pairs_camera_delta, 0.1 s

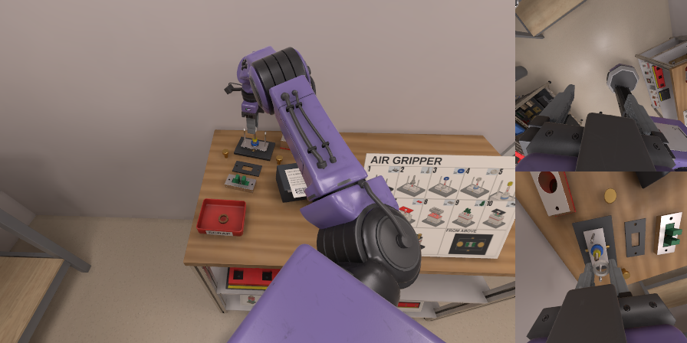R -18 -164 860, 0 65 76, -26 73 -63, 30. L -544 242 5, 0 65 76, 64 -59 50, 94. Base. Head -50 49. Camera 670, 0 -65 -76

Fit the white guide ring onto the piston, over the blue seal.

R: position x=+7 y=-3 z=+8 rotation rx=+0.3 ry=+0.1 rz=-0.1 grip=-9 | L: position x=-1 y=+0 z=+0 | base forward=+0 left=+0 turn_left=+0.0 | head pan=+0.1 tilt=+0.0
